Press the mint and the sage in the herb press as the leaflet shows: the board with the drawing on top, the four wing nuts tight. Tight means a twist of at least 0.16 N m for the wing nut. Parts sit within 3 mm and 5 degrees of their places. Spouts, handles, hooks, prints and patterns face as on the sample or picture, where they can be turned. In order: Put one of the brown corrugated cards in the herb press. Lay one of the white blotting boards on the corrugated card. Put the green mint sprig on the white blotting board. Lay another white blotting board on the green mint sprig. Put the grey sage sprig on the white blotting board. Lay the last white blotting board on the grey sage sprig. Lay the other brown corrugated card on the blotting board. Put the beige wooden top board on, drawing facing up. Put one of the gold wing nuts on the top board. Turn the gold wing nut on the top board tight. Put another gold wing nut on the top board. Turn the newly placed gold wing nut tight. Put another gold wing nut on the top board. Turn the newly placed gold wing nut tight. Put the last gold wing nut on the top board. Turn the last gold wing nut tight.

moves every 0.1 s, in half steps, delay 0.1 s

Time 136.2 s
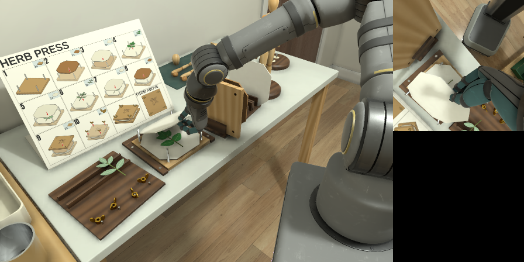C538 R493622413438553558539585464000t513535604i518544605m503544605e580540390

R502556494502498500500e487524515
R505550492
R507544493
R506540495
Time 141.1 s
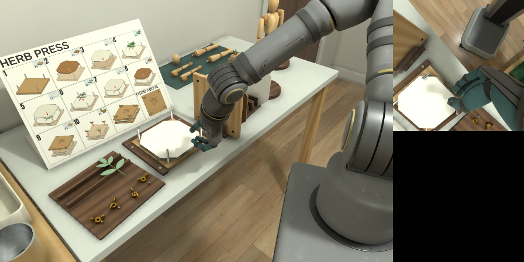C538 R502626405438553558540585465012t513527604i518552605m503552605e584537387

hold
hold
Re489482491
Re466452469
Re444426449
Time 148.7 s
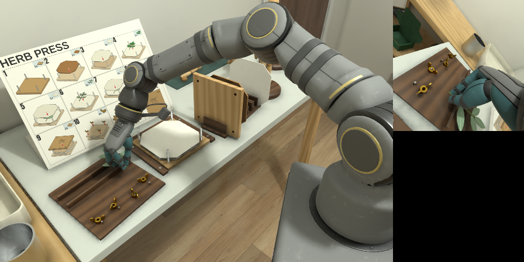C538 R458636392500600500437500423000t513532605i517543606m503543605e537557389

R600448577496506498500
R613456588494508496500
R617466590495508494500
R607476583495510494500
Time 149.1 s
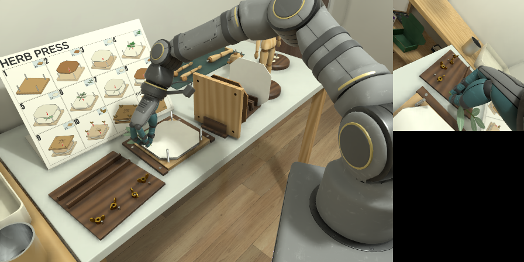C538 R474629404501600498434500425000t513532605i517543606m503543605e549550392

R591484570495508494500
R566490552494506496500
R545494536496504496500
R524496520
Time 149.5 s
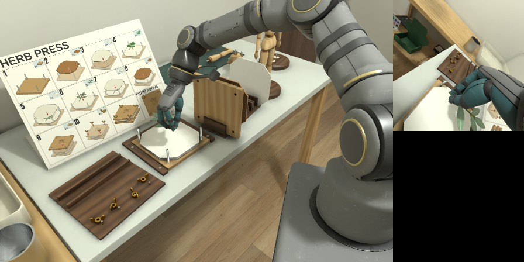C538 R488626415504600495431499428000t513532605i517543606m503543605e558548394

hold
hold
Rt500508497
hold
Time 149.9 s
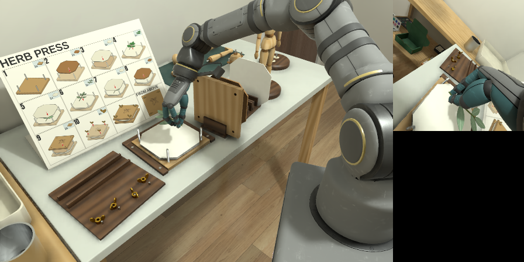C538 R490626417505600495430500429000t513532605i517543606m503543605e559548394

hold
R498506500
R498514500498498498500
R498528502
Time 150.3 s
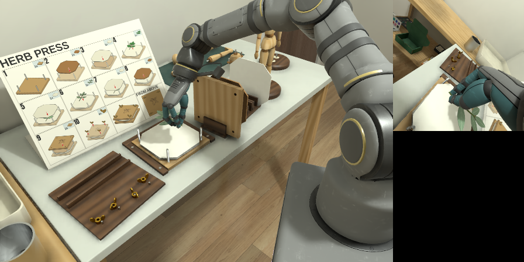C538 R490626417505600495430500429000t512531604i517543606m503543605e559548394

R498542502494496496500
R496554502495496494500
R496558502495496494500
R496554502496496496500
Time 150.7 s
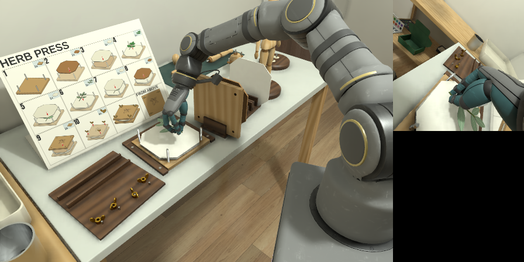C538 R490633417508599492431500427000t512531604i517543606m503543605e556553395

R498546502
R498532500498498498500
R500520500
R500510500
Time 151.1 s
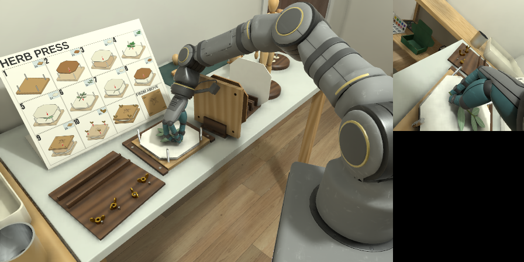C538 R490640417510599490433500426000t512531604i517543606m503543605e553559396

hold
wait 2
R500498500
R498496500
hold
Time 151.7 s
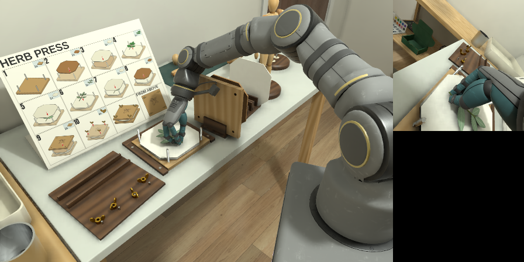C538 R490641417510599490433500426000t512531604i517543606m503543605e553560397

hold
R500498500
hold
hold
R500500500t500504499i500498499m500499499
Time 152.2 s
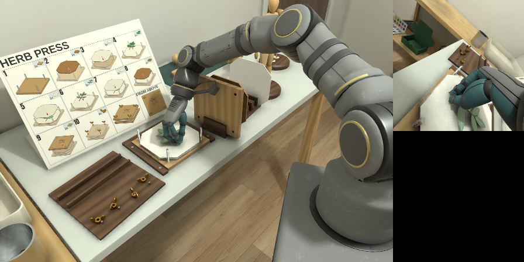C538 R490640417510599490433500426000t512531604i517543606m503543605e553560397

Rt499500500i500501500m500499500
Rt500499500m500501500
Rt500499500i500503501m500502500
Rt501499500i500505501m500503500
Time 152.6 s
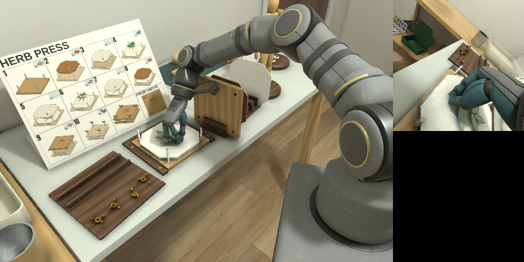C538 R490640417510599490433500426001t512529605i517542605m503544605e553560397

Rt501498500m500503500
Rt501494500i500511500m500508500
Rt500496500i500510500
Rt500499500i501510500
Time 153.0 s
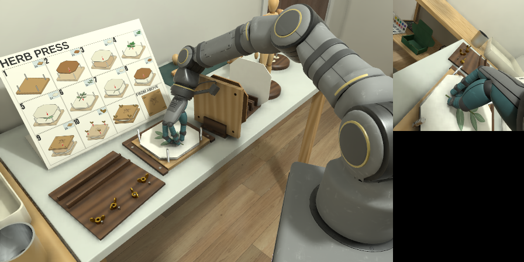C538 R490640417510599490433500426010t513526605i517548606m503550605e553560397

Ri501503499
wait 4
Rm501500500
hold
R500492500
R500480500
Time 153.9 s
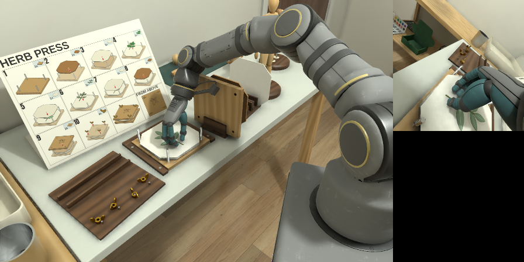C538 R490640417510599490433500426014t513526605i518553605m504553605e553560397

R500462500
R500446500
R500434500
R500428500
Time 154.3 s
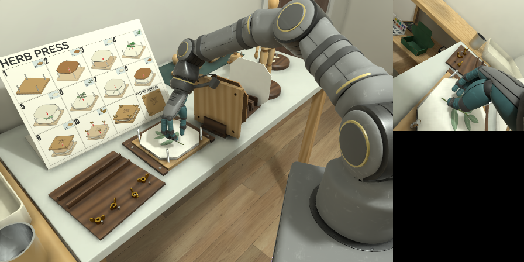C538 R490634417510599490433500426014t513526605i518553605m504553605e554557396

R500434500
R502448500
R500466500
hold
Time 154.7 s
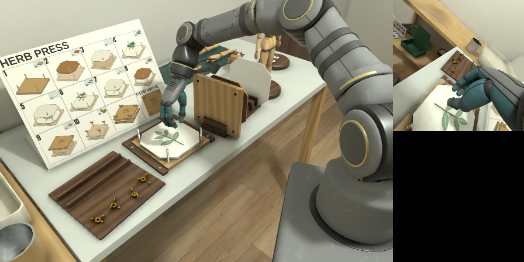C538 R490624417510599491432500426014t513526605i518553605m504553605e555551394

hold
hold
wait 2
Rt500496500i499506501m500497498
Rt500485502i498517503m500488488
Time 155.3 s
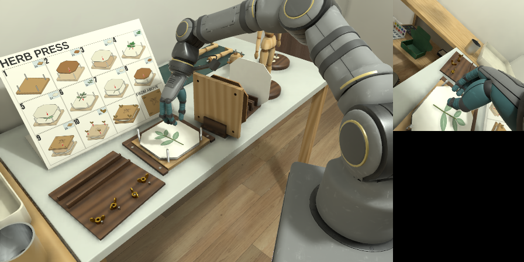C538 R490623417510599490433500426014t513526605i518553605m504553605e555550394

Rt500473501i497528501m501483472
Rt500469498i496529497m501489467
Rt500477496m501496472
Ri498509497
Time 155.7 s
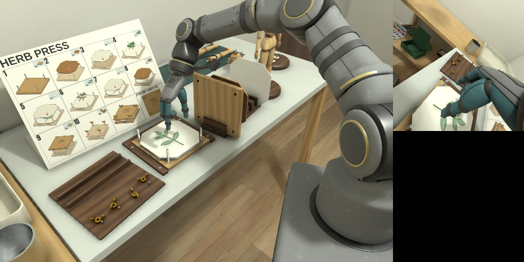C538 R490623417510599490433500426044t512502606i515580607m505536579e555550394

Rm500500493
Rm500500497
hold
hold
